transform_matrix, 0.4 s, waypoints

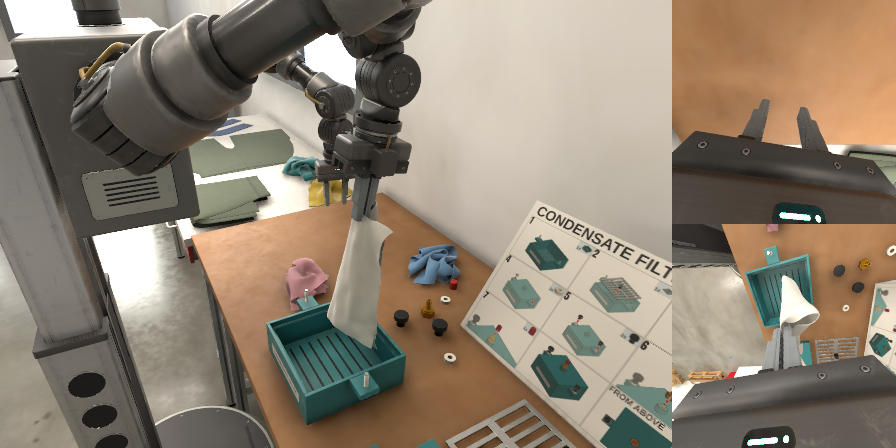R 369 -270 1137, -18 -1 -98, 98 4 -18, 2. L 545 220 907, -1 0 -100, -98 17 1, 40. Base. Camera 81 -813 1454, 36 80 -48, 91 -41 0
right matrix: -0.045 0.983 -0.179 0.369 0.999 0.045 -0.008 -0.270 0.001 -0.179 -0.984 1.137; gripper: 0.002
left matrix: -0.173 -0.985 -0.007 0.545 -0.985 0.173 -0.004 0.220 0.005 0.006 -1.000 0.907; gripper: 0.040
base: 0.000 0.000 0.000

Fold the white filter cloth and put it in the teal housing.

right matrix: -0.046 0.983 -0.179 0.369 0.999 0.046 -0.008 -0.270 0.001 -0.179 -0.984 1.137; gripper: 0.000
